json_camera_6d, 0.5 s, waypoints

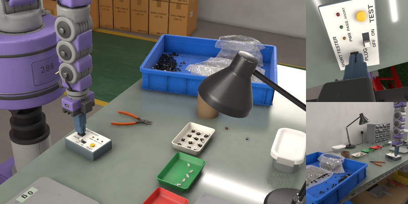R -237 86 1326, -2 87 49, -60 38 -71, 1. Base. Camera 798, 2 -87 -49
{"arm": {"position": [-0.237, 0.086, 1.326], "rotation": [0.801, 0.311, -0.512, -0.598, 0.380, -0.705], "gripper": 0.001}, "base": [0.000, 0.000, 0.000]}

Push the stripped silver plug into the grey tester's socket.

{"arm": {"position": [-0.238, 0.087, 1.326], "rotation": [0.801, 0.313, -0.511, -0.599, 0.385, -0.702], "gripper": 0.024}, "base": [0.000, 0.000, 0.000]}
